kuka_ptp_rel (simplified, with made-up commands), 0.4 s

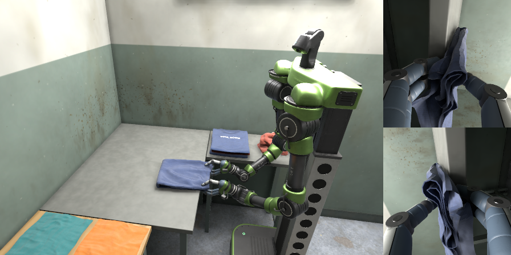R joints -30 -24 84 -152 -68 -27, 453 -138 829, 99 1 -14, -14 2 -99, 20, tips 0 -16 146, 12 18 147, -12 25 147. L joints -50 -16 79 -137 -77 -45, 450 56 828, 99 1 -14, 14 1 99, 15, tips 0 15 146, 12 -18 147, -12 -17 147. Torso joints 609. Base. Camera 375 1113 1760, 13 -88 -46, -99 -16 2

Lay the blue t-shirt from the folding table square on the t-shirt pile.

R: PTP_REL {A1 0.17, A2 -0.19, A3 0.69, A4 -0.04, A5 0.52, A6 -0.11}
R: GRIP(0.0)
R: SET_thumb({thumb_x 0.0, thumb_y 6.8, thumb_z -0.3})
R: SET_index({index_x 0.0, index_y -6.5, index_z -0.3})
R: SET_middle({middle_x 0.0, middle_y -6.9, middle_z -0.5})
L: PTP_REL {A1 0.12, A2 -0.21, A3 0.70, A4 0.01, A5 0.43, A6 -0.27}
L: GRIP(0.0)
L: SET_thumb({thumb_x 0.0, thumb_y -0.8, thumb_z -1.3})
L: SET_index({index_x 0.0, index_y 4.9, index_z -0.7})
L: SET_middle({middle_x 0.0, middle_y 4.7, middle_z -0.7})
